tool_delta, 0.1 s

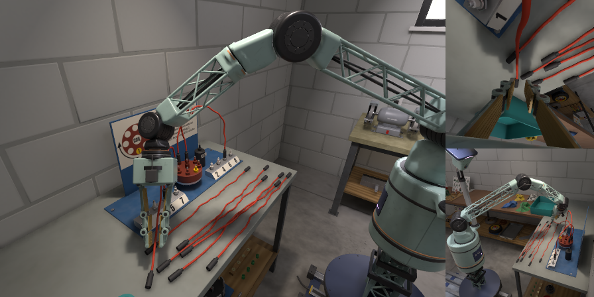R -191 571 496, 3 83 -55, 100 -1 4, 27. Base. Camera 661, 1 47 88, 100 -2 0

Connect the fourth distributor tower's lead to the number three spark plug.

R490492517501498499500 B500500500
